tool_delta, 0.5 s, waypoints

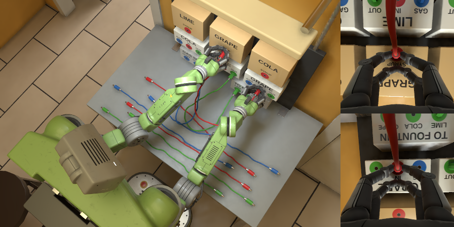R 255 1360 617, 57 35 74, -79 0 61, 12, tips 19 -12 146, 18 15 146, -18 5 143, -18 -5 143. L 102 1230 735, 58 35 73, -78 0 62, 12, tips 18 11 144, 18 -16 146, -18 -5 143, -18 5 143. Base. Camera 1571, -8 93 36, 100 9 0

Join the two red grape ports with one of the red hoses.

R490498457506502503512t500492500i500508500m500511502r500488502 L494503453495502498512t500508501i500493500m500489502r500512502 B500500500
